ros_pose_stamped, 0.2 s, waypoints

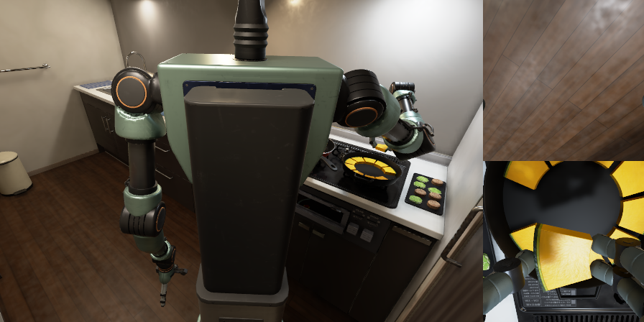R 482 -595 1036, -2 -2 -100, 58 81 -3, 43, tips 0 -30 145, 12 29 146, -12 29 146. L 140 316 504, 10 9 -99, -99 4 -9, 126, tips 0 75 145, 12 -74 147, -12 -74 147. Base. Camera -448 1 1487, 86 2 -51, 3 -100 2
right_pose: {position: {x: 0.4824, y: -0.5955, z: 1.0356}, orientation: {x: -0.307, y: -0.952, z: 0.011, w: 0.007}}
right_gripper: {position: 0.0426}
right_thumb: {thumb_x: 0.0000, thumb_y: -0.0303, thumb_z: 0.1452}
right_index: {index_x: 0.0115, index_y: 0.0294, index_z: 0.1464}
right_middle: {middle_x: -0.0115, middle_y: 0.0294, middle_z: 0.1464}
left_pose: {position: {x: 0.1396, y: 0.3156, z: 0.5038}, orientation: {x: -0.694, y: 0.716, z: 0.000, w: 0.068}}
left_gripper: {position: 0.1261}
left_thumb: {thumb_x: 0.0000, thumb_y: 0.0751, thumb_z: 0.1455}
left_index: {index_x: 0.0115, index_y: -0.0741, index_z: 0.1465}
left_middle: {middle_x: -0.0115, middle_y: -0.0741, middle_z: 0.1465}
base: {forward: 0.0000, left: 0.0000, turn_left: 0.000}

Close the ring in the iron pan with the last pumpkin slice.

right_pose: {position: {x: 0.4575, y: -0.6063, z: 1.0045}, orientation: {x: -0.342, y: -0.938, z: 0.058, w: 0.023}}
right_gripper: {position: 0.0280}
right_thumb: {thumb_x: 0.0000, thumb_y: -0.0249, thumb_z: 0.1437}
right_index: {index_x: 0.0115, index_y: 0.0244, index_z: 0.1454}
right_middle: {middle_x: -0.0115, middle_y: 0.0246, middle_z: 0.1455}
left_pose: {position: {x: 0.1397, y: 0.3155, z: 0.5039}, orientation: {x: -0.694, y: 0.716, z: 0.000, w: 0.068}}
base: {forward: 0.0001, left: 0.0000, turn_left: 0.000}
